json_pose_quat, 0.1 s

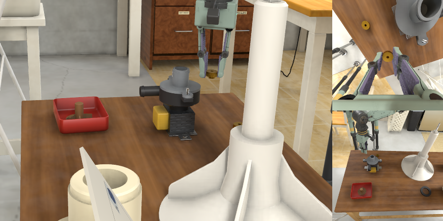R 602 -38 772, 0 0 -100, 81 -59 0, 24. Camera 1212 951 1106, -42 -83 -35, -90 44 4
{"arm": {"position": [0.602, -0.038, 0.772], "rotation": [0.001, -0.892, -0.451, 0.000], "gripper": 0.024}}

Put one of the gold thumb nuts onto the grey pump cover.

{"arm": {"position": [0.648, -0.048, 0.803], "rotation": [0.001, -0.838, -0.546, 0.001], "gripper": 0.015}}
